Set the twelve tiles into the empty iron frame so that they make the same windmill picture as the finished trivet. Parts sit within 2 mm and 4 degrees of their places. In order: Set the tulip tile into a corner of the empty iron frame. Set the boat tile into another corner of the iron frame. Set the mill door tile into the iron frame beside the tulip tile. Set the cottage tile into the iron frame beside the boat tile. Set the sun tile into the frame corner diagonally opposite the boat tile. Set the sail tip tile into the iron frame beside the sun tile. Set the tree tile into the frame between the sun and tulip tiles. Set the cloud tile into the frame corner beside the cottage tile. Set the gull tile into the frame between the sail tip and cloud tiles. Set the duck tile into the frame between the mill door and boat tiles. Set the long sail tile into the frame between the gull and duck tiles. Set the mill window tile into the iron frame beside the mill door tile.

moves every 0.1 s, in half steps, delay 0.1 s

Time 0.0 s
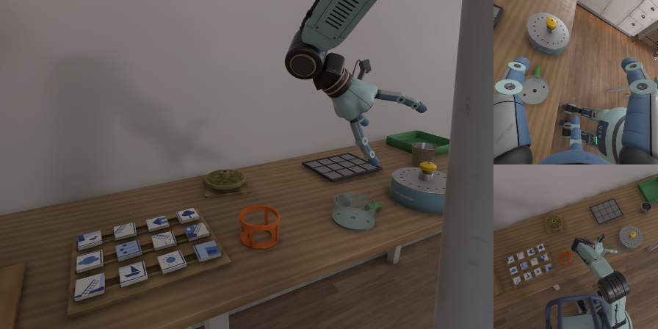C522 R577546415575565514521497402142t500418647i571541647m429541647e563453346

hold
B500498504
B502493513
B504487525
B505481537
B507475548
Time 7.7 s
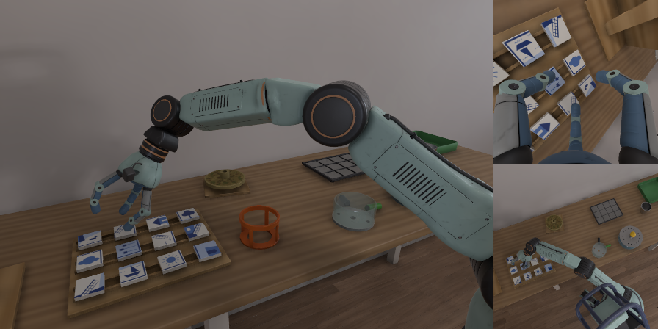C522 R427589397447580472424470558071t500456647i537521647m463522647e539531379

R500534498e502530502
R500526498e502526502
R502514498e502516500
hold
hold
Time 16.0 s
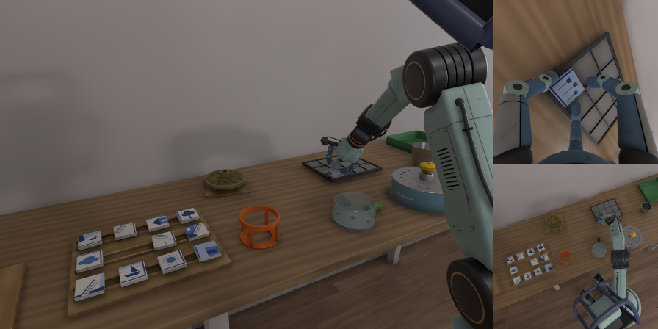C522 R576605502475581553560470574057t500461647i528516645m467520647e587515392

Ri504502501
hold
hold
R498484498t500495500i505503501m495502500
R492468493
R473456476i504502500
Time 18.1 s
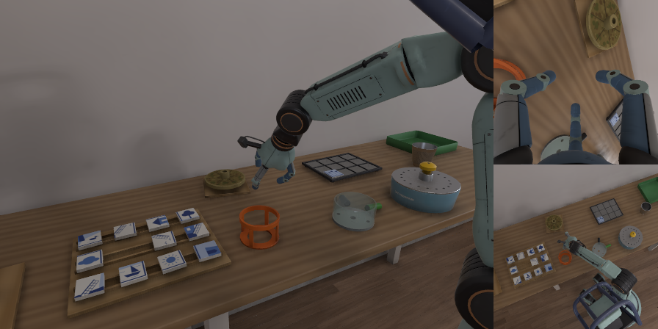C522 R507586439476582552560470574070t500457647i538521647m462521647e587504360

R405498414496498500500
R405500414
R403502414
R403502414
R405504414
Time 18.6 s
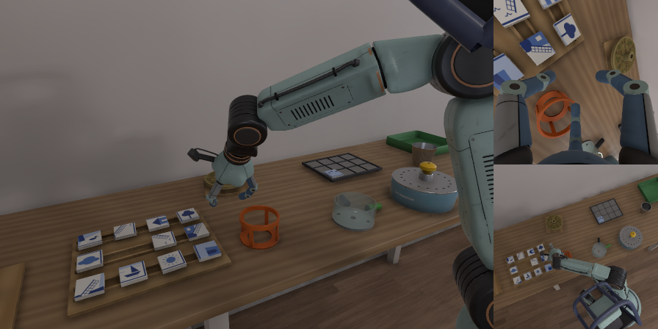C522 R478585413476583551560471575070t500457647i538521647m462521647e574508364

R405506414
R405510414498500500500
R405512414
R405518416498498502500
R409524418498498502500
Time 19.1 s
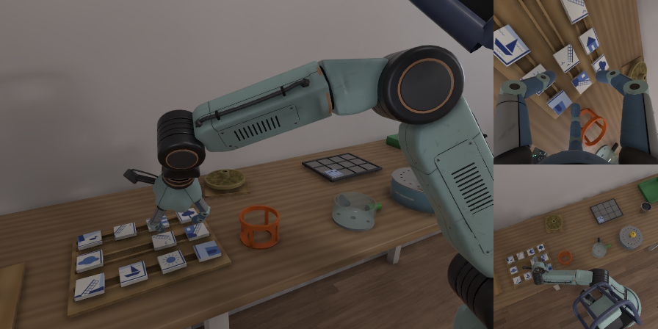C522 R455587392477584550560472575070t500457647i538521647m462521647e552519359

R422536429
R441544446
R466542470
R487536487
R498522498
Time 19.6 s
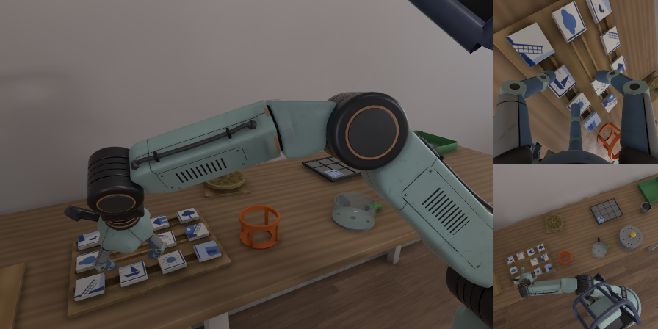C522 R439597377476584549560473575070t500457647i538521647m462521647e538529354

hold
hold
hold
R495514512
R491530519498500498500
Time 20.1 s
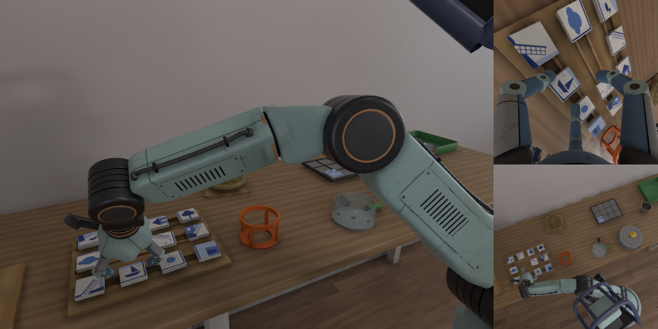C522 R438600378476584549560473576070t500457647i538521647m462521647e538530354

R493532516
R498524506
R500514500
hold
hold
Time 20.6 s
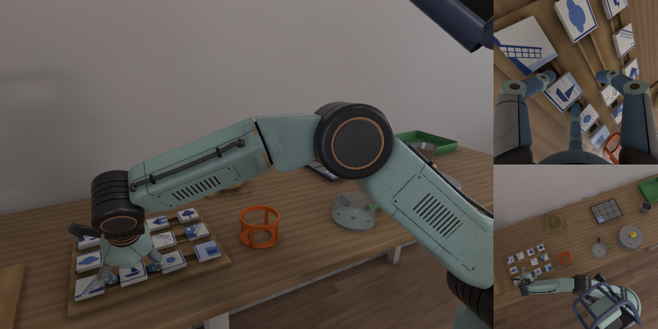C522 R437606380477584548559473576070t500457647i538521647m462521647e536532355

Rt500507500i495497500m506497500
Rt500513500i489494500m511494500
hold
Rt500503499i496498499m504498499
Rt500505497i495497497m508492496
Rt500510496i491495496m513489494
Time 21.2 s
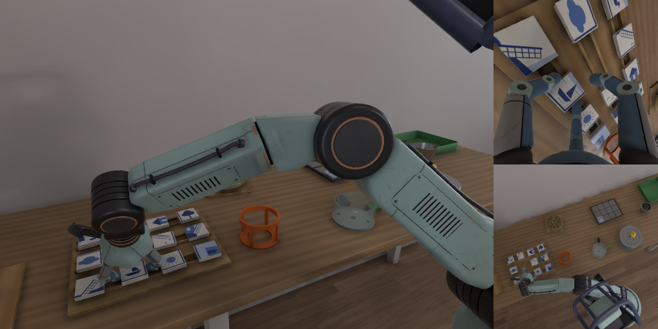C522 R437606380477584548559473576055t500464647i528516646m468520647e536532355

hold
Rt500513497i492496498m512488496
Ri496498499m510487496
hold
Rm510485496
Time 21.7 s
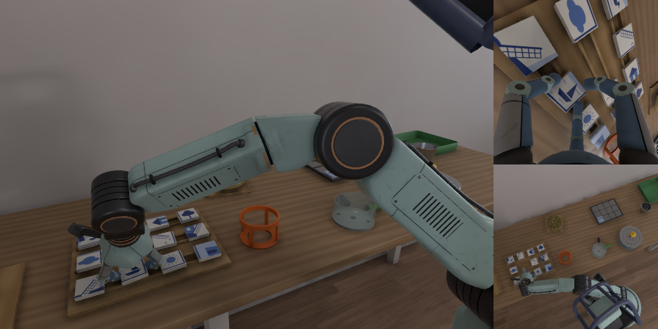C522 R437606380477584548559473576044t500465647i518510642m471521646e536532355

R500498500
R500484500
R504466504
R519446515m510484495
R538434533
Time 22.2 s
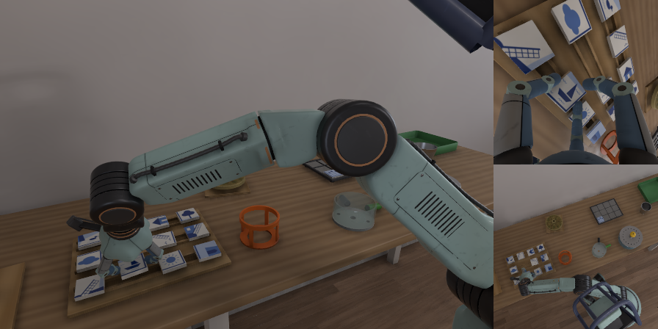C522 R439599381477584548559473576045t500465647i518510642m471521646e538529356

R565438554498502500500
R584456570496500498500
R595468580494500498500
R599478583494500498500
R599484581496500496500m510484495
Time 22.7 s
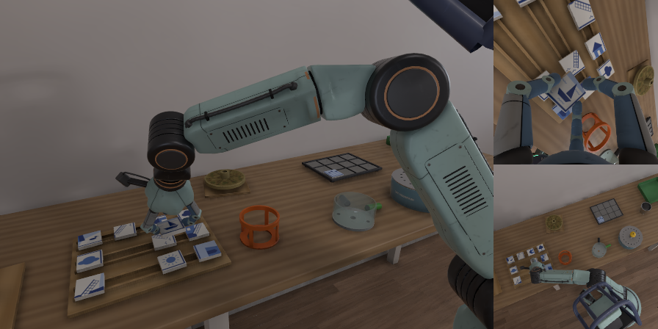C522 R461588400477586545559475577045t500465647i518510642m471520646e560515363

R599488581496502496500
R599492583496502498500
R599494583496500498500
R599494583496500498500m509484495
R599496585496502496500
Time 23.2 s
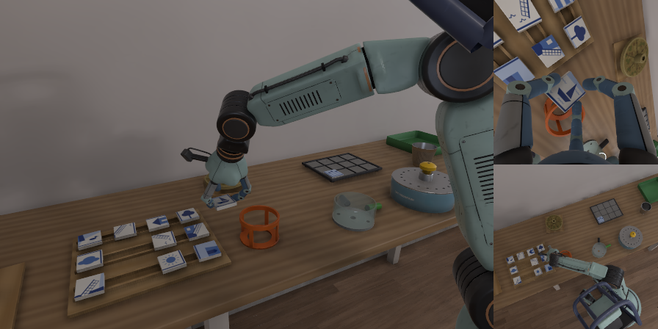C522 R489586422479588542559477578045t500465647i518510642m470520646e579507364

R599498583496502496500
R599500583496500498500
R599500583496500498500
R599500583496500496500
R599502585496502496500
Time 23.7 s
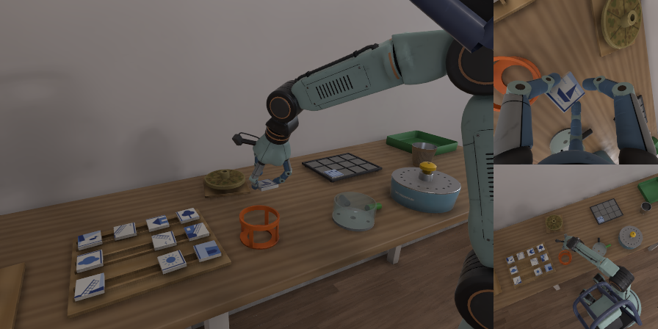C522 R516586444481590538558479579045t500465647i518510642m469519646e586505362

R601502585496502498500
R599504583496500498500
R599506583498500496500
R599506585498500496500
R601506583496500496500
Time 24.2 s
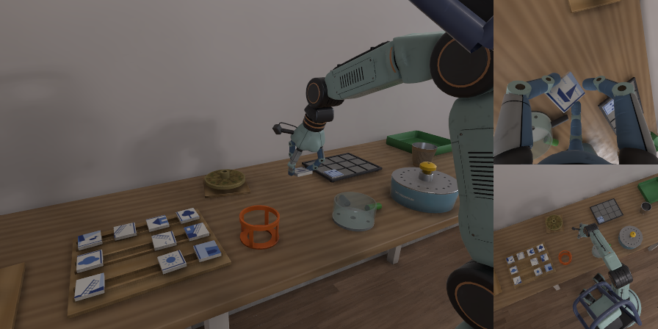C522 R543587467483592534558481579045t500465647i518510642m469519646e584506367

R601508583
R599508583496500498500
R599510583496500498500
R599512585496500496500
R601512583
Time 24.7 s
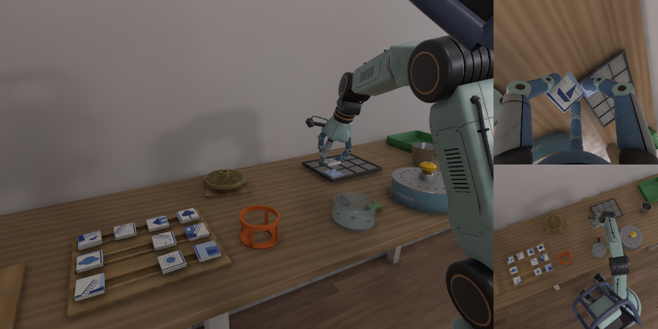C522 R570589489484594530557484580045t500465647i518510642m469519646e585512386

R601512583498502498500
R597514580496502498500
R599518583496500496500
R599522583
R595526578498500498500
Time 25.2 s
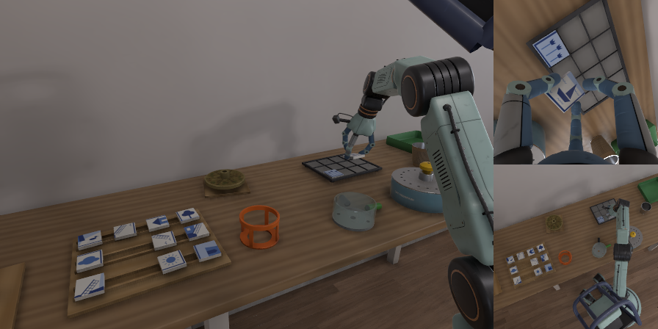C522 R597594511486595527557485581045t500465647i518510642m469519646e596526409

R584532570498500498500
R567538556498500498500
R538538533
R515534513
R504520504
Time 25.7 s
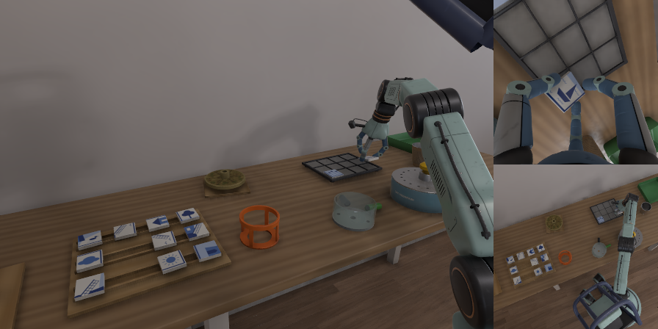C522 R612603523487596525557487581045t500465647i518510642m469519646e605540422

hold
R500500500
hold
hold
hold
R500506496
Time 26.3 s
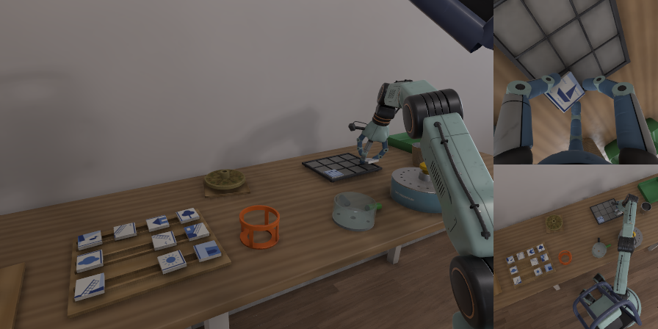C522 R612604523488596525557486581045t500465647i518510642m469519646e605540422

R503512492500502500500
R502512494
R500510498
R500508500
R500502500
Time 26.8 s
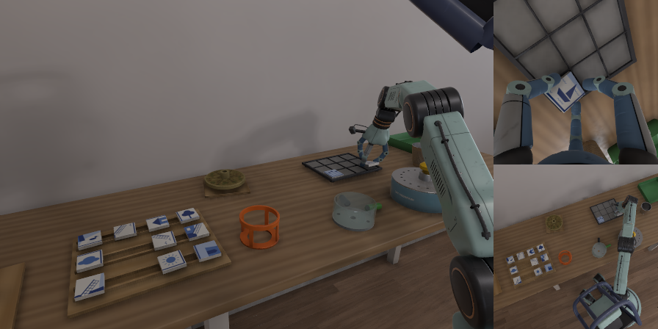C522 R612607522488596525558486581045t500465647i518510642m469519646e604539422

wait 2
Rt500510497m508488497
Rt500503499m503496499
Rt500499500i501501500m499500500
Rt500497500i503502500m497501500
Rt500497500i504502500m497501500
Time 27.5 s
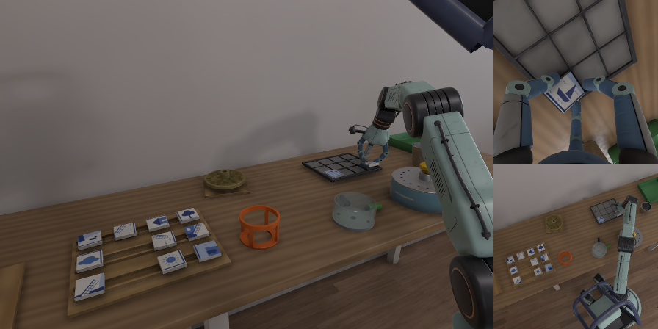C522 R612607522488596525558486580048t500463647i518511642m467520646e604539422

Rm498501500
hold
hold
Rt500501500
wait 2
R498484500t500495500i511507503m494503500
R492466493i514508504m493503500
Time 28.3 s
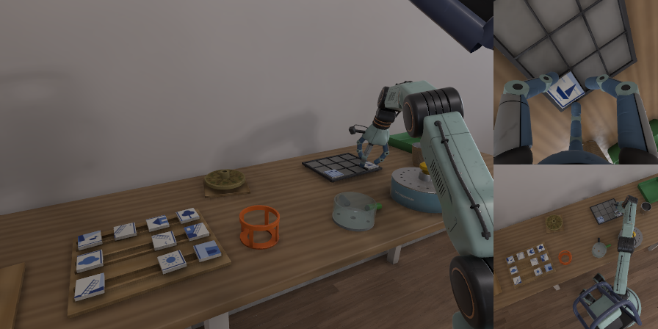C522 R612607522488596525558486580054t500461647i522513642m465521646e604539422

R474452474i513507503m497501500
R451448455502500500500i507504501m501499500
R428450435504500502500i504502501
R413458420
R407466414502502502500
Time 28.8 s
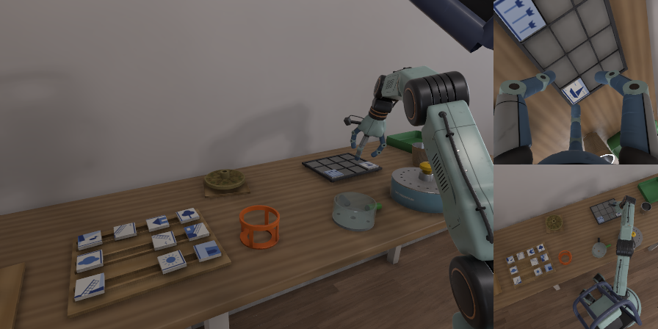C522 R600594511487595528558485580071t500457647i537521646m462522647e595524406

R405470412502502502500
R407474412502500502500
R405478412502500502500
R404480410504500502500
R405482412
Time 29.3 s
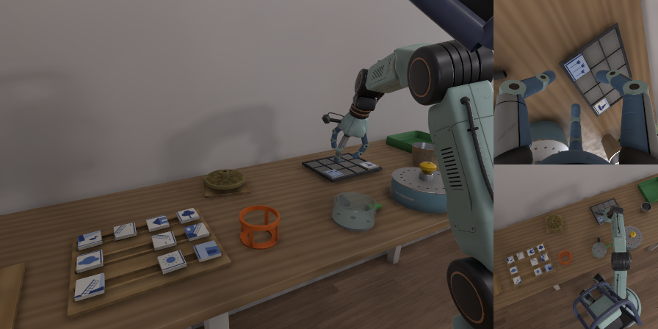C522 R574587487486594531559483579071t500457647i537522647m462522647e586510381

R405484412502500502500
R403486412502500502500
R404488410502500502500
R405490412502500502500
R403490412502500502500
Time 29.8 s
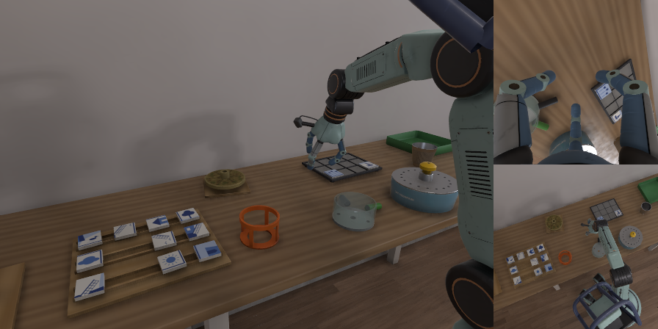C522 R548583463485593535560481578071t500457647i537522647m462522647e587504361

R402490409504500502500
R404494410504502504500
R404496410
R404498410502500502500
R401500411502500502500
